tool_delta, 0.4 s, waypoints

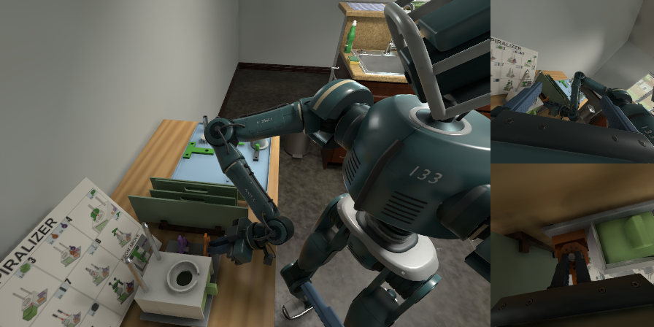R -81 644 367, -82 56 9, -11 -1 -99, 12. L 23 292 74, -40 10 91, 82 -42 40, 110. Base. Camera 715, 1 66 75, 100 -1 0

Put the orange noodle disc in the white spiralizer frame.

R509500505500501498488 L500500500 B499500500
